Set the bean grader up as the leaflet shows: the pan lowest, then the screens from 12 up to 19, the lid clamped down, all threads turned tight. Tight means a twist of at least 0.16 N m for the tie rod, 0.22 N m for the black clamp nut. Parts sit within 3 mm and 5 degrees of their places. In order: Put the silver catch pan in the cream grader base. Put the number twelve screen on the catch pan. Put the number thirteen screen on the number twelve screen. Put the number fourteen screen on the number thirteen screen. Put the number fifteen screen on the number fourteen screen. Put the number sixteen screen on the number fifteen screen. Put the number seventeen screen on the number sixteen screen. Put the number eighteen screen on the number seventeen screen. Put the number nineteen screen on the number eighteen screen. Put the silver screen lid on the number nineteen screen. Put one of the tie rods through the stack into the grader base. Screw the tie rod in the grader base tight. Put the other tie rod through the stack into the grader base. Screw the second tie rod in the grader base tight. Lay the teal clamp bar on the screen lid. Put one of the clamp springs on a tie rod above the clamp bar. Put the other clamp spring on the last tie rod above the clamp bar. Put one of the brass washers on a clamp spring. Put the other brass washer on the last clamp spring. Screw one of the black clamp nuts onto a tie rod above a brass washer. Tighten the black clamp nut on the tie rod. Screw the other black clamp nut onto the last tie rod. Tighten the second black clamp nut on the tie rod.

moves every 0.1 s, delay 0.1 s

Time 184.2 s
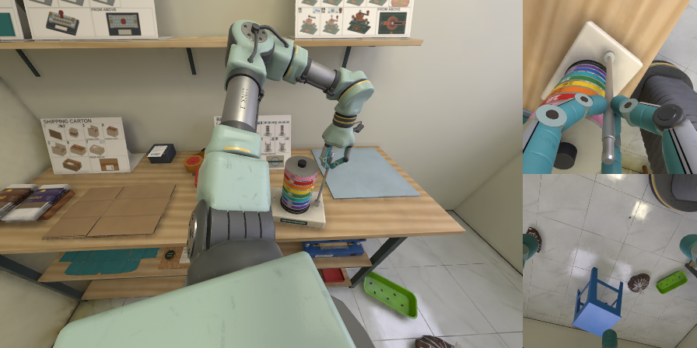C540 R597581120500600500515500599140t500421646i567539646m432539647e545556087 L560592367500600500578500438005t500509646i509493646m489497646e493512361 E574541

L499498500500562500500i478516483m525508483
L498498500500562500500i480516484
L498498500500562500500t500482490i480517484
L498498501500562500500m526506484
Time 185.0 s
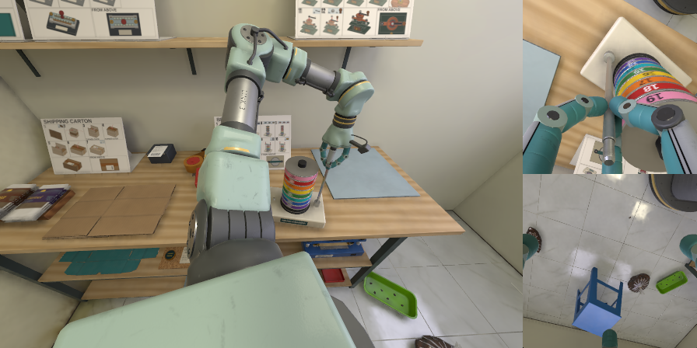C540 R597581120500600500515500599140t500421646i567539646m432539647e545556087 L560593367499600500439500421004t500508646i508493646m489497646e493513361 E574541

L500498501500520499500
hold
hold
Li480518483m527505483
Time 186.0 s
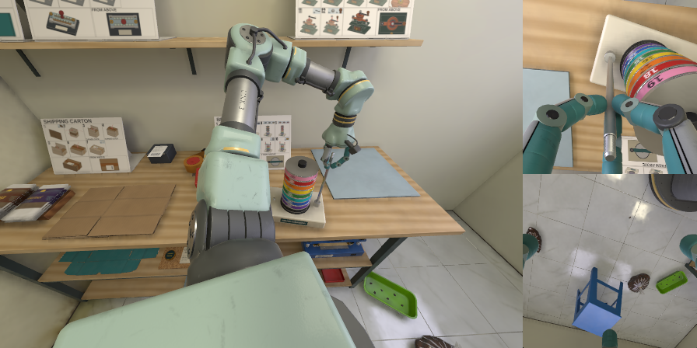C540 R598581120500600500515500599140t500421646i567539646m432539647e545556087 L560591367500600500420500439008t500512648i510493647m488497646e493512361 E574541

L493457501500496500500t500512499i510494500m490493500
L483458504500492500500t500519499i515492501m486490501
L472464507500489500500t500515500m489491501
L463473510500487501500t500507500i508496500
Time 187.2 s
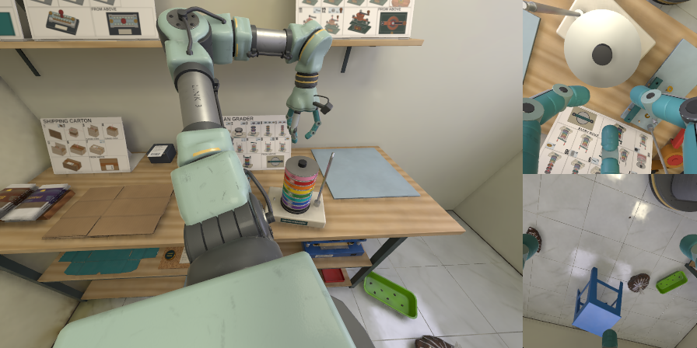C540 R598580120500600500515500599140t500421646i567539646m432539647e545556087 L530569377501600500452500412044t500530646i526485646m474485647e463508354 E574541

L457506515500482501500
L456508516500481501500
L455510516500480500500
L453511517501479500500
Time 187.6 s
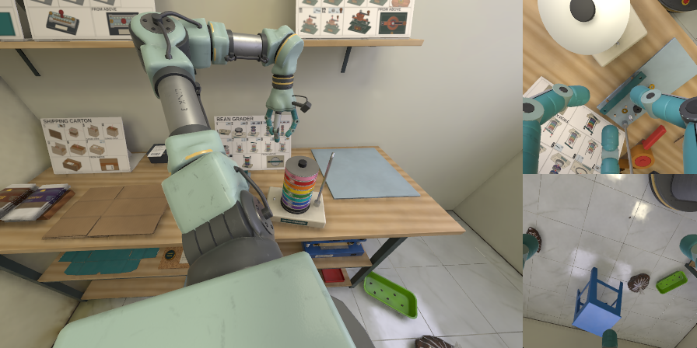C540 R598581120500600500515500599140t500421646i567539646m432539647e545556087 L512572384500600499477500403044t500530646i526485646m474485647e450509349 E574541

L450511518501478501500
L445511519500476501500
L441512520500475501500e476507487
L437512522500475500500
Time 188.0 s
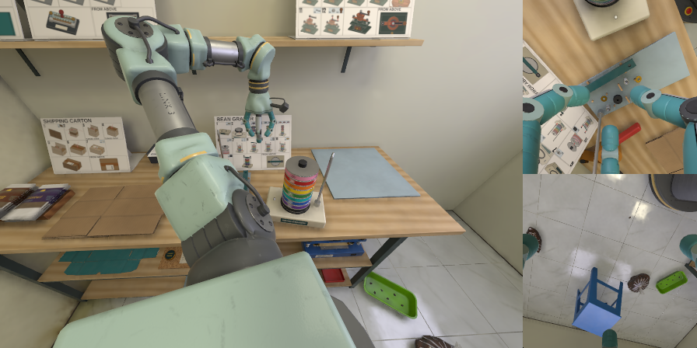C540 R598581120500600500515500599140t500421646i567539646m432539647e545555087 L494576391500600500505500400044t500530646i526485646m474485647e440511344 E574541

L434512523500475500500
L434511522500476501500
L439511519500479501500
L449509516501484501500
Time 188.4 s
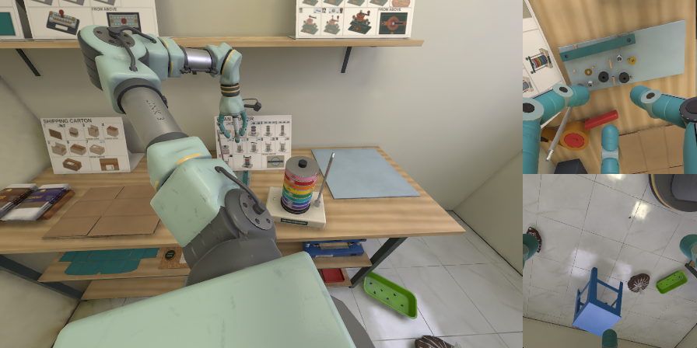C540 R598580120500600500515500599140t500421646i567539646m432539647e546555087 L474581398501600499532499405044t500530646i526485646m474485647e435513340 E574541

L459507513501489501500
L471505509500493501500
L481503506500495500500
L490501503
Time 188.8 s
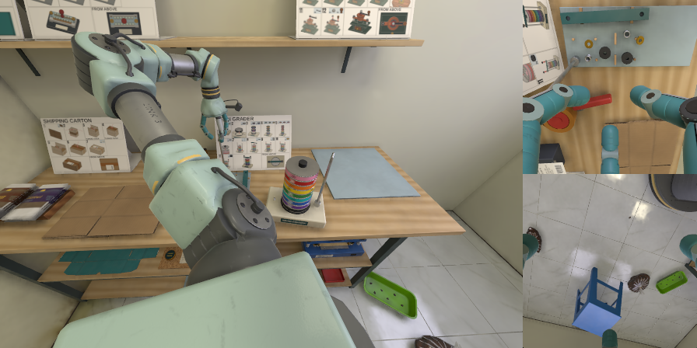C540 R598580120500600500515500599140t500421646i567539646m432539647e546555087 L457584404500600500548500412044t500530646i526485646m474485647e432516339 E574541

L495500501
hold
hold
hold
L499502504t500495500i496503500m505503500
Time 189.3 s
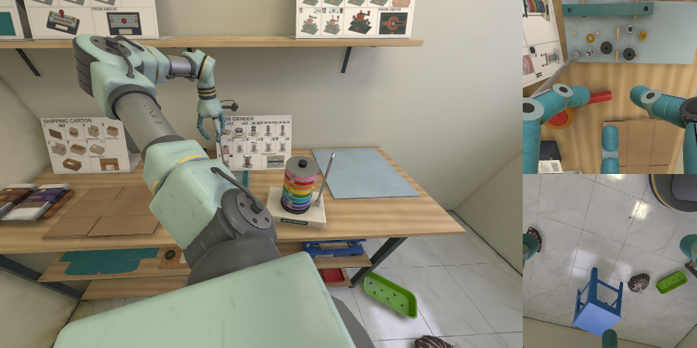C540 R598580120500600500515500599140t500421646i567539646m432539647e546555087 L455585405500600500550500413044t500530646i526485646m474485647e432516339 E574541

L499507510
L501517517m505503500
L503527521t500499500i499501500m502501499e509522520
L504535526t500494498i493504497m508504496e512528523
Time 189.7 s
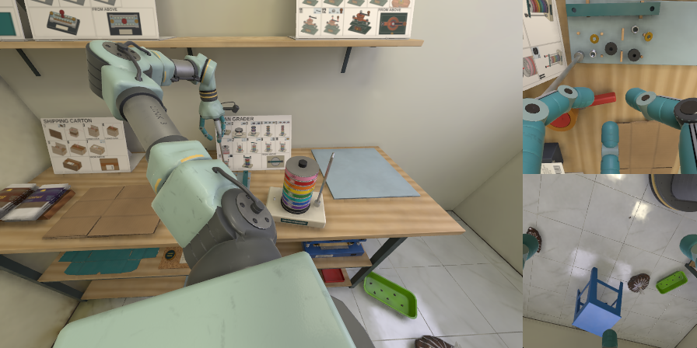C540 R598581120500600500515500599140t500421646i567539646m432539647e546555088 L456590410500600500550500413034t500525646i522488646m479488647e434520344 E574541

L504536529t500498500i498501500m501500500e516531526
L499528528t500496499i494503498m506503498
L495516526t500491497i489506495m512507495
L492506522t500499500i498501500m502501500
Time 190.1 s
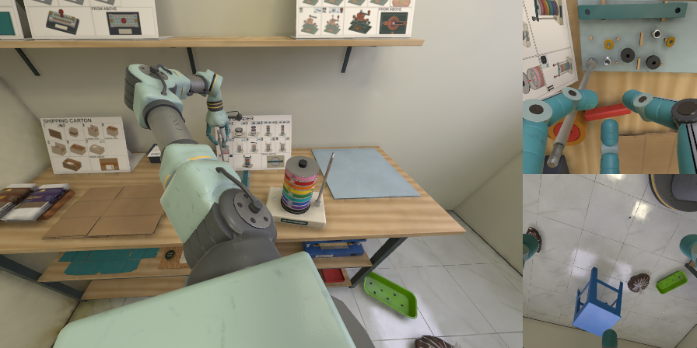C540 R598580120500600500515500599140t500421646i567539646m432539647e546555087 L457601419500600499550499413025t500522646i518490645m483490645e439529351 E574541

L491500519t500503502i504497503m494497503
L491498515m491495504
L492498512i505497502
L495499509
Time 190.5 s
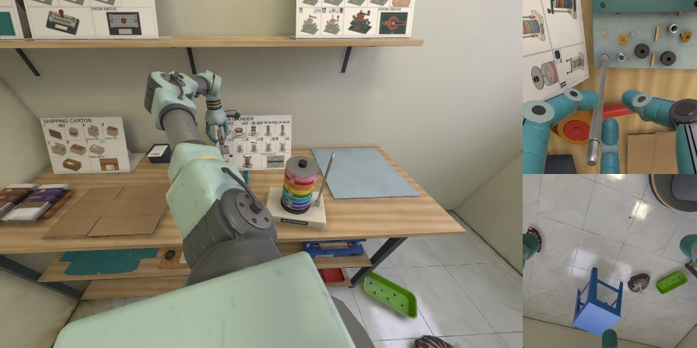C540 R598580120500600500515500599140t500421646i567539646m432539647e546555087 L453601426501600500550499413028t500522647i519489647m481489646e446534357 E574541

L496499506
L497499504
hold
hold
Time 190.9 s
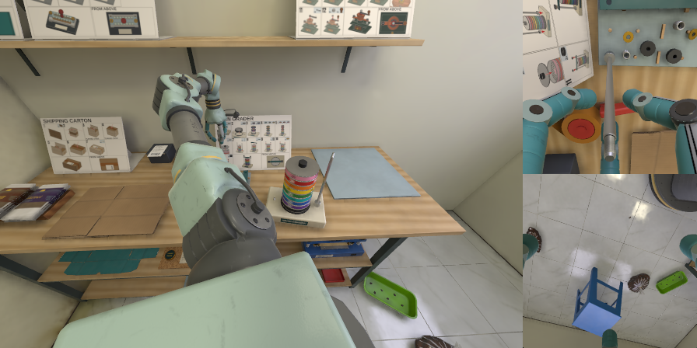C540 R598580120500600500515500599140t500421646i567539646m432539647e545555087 L453602428500600500550500413029t500523647i520488647m481489647e448535359 E574541

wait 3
L499498499
hold
hold
L499498499500499500500t500494500i495503500m504502500
L499498499500498500500
L499499499500497500500t500494500m504503500
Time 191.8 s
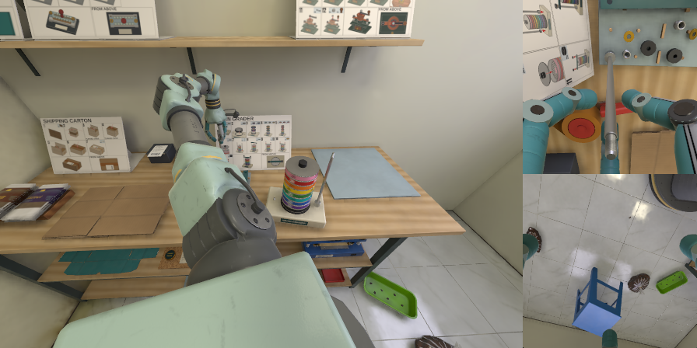C540 R598580120500600500515500599140t500421646i567539646m432539647e546555087 L452601429500600500550500414025t500520647i518489647m482490647e448535359 E574541

L500499499500497500500t500494500i495503500m505503500
L500499499500497500500t500494500i495503500
L500498499500497500500t500494500i495503500m505502500
L499498498500496500500t500494500i495503500m505503500
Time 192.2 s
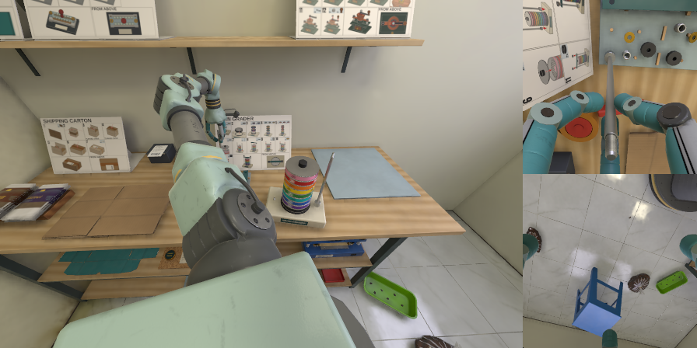C540 R598580120500600500515500599140t500421646i567539646m432539647e546555087 L453602429500600500554500416012t500512647i512493647m487493647e449535359 E574541

L499499499500496500500t500494500i495503500m505503500
L499499499t500499499i497502499m501501499
L499498499500497500500t500494496i492505495m508505495
L499494499t500488493i485509490m515509490
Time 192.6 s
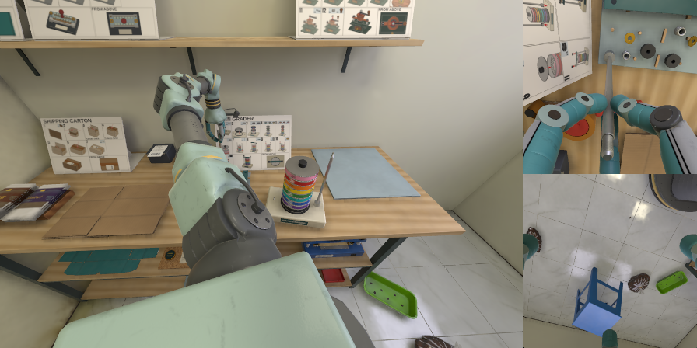C540 R598580120500600500515500599140t500421646i567539646m432539647e545555087 L453601428500600500557500418007t500510648i510494648m489493648e449535359 E574541

L499488499501498500500t500486492i484509489m517510489
L500480496501494500500t500488494i486508491m515508491
L502477492500488500500t500489494i487507492m514508492
L505477486500482500500i486508491m515508491
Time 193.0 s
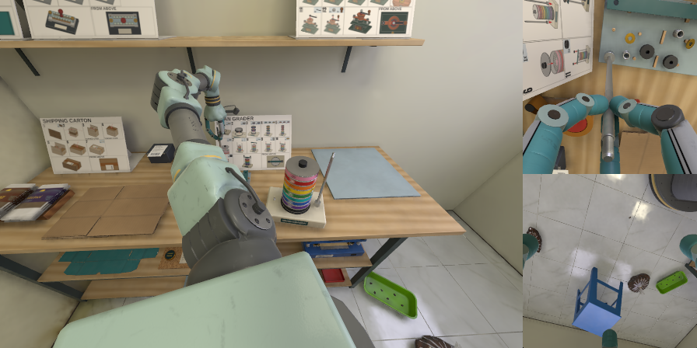C540 R598580120500600500515500599140t500421646i567539646m432539647e546555087 L453596427500600500564500423004t500508646i509495647m490494647e448532357 E574541

L507481482500479500500t500487493i484509490m517509490
L509484478500475500500t500486492i483510488m518510488
L510486475500471499500t500485491i482511487m519511487e480486482
L512487472500467499500
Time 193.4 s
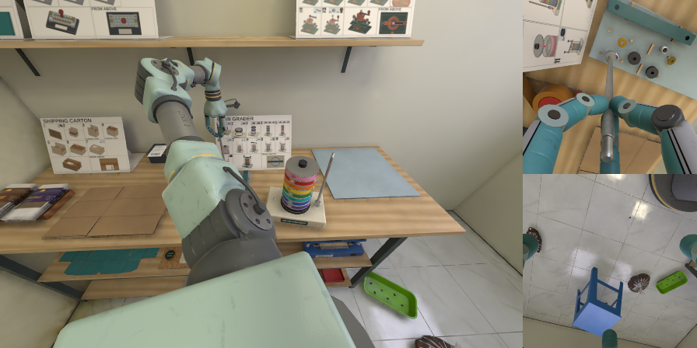C540 R598580120500600500515500599140t500421646i567539646m432539647e546555087 L456591421500600500584500445004t500508646i509495646m490494646e442525352 E574541

L513488471500463499500
L515488469500458500500
L516488467500454500500
L517488466500450500500e485489481
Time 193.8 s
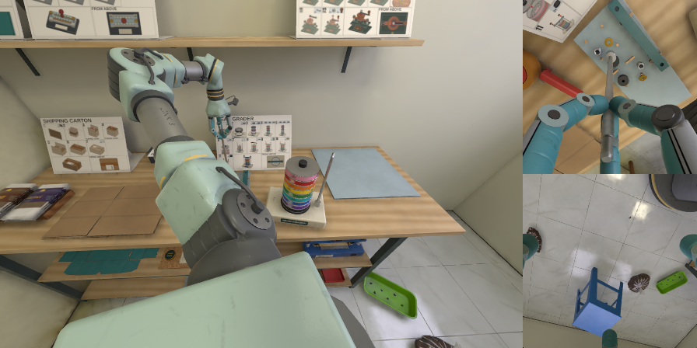C540 R598580120500600500515500599140t500421646i567539646m432539647e546555087 L462587410500600500600500493004t500508646i509495646m490494646e436520345 E574541

L517488467500449499500e486492483
L518487468500448499500e488493485
L518487469499447499500e491492487
L519486471499447499500e494493490
